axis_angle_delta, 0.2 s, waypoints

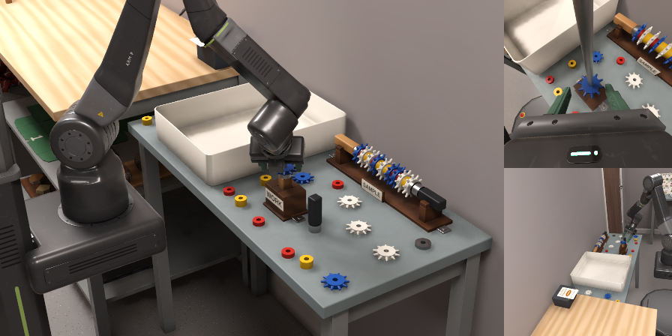R 437 -170 126, 41 51 -75, 78 -62 0, 66. Base. Camera -380 -1478 979, 43 76 -49, 86 -51 -4

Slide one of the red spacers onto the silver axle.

position: -4.1 -1.2 -1.2; rotation: 0.01 0.01 -1.00 5.0
